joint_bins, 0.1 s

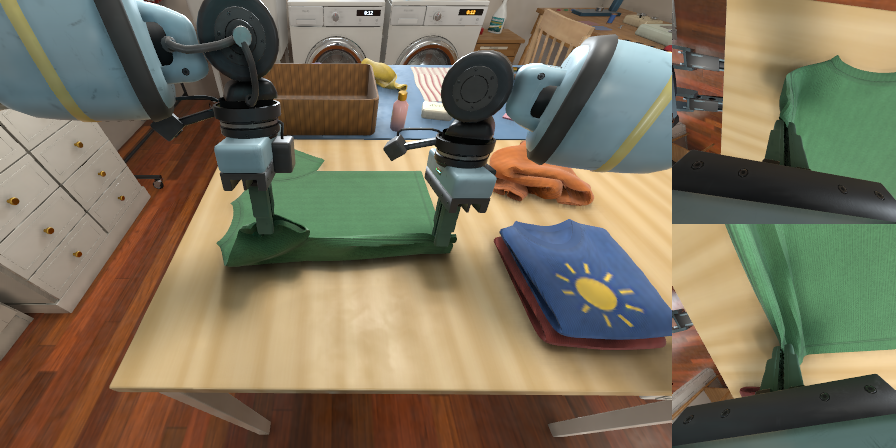R joints 132 33 -93 94 109 -98 -29, 500 -157 849, -27 -1 -96, 96 1 -27, 4. L joints 142 26 -99 93 -60 95 -23, 480 101 898, -28 0 -96, 96 1 -28, 4. Torso joints 276. Base. Camera 232 1 1174, 67 1 -74, 2 -100 0

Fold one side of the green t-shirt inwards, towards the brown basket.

127 125 128 120 131 124 124 0 125 123 128 114 130 133 120 0 128 128 128 128
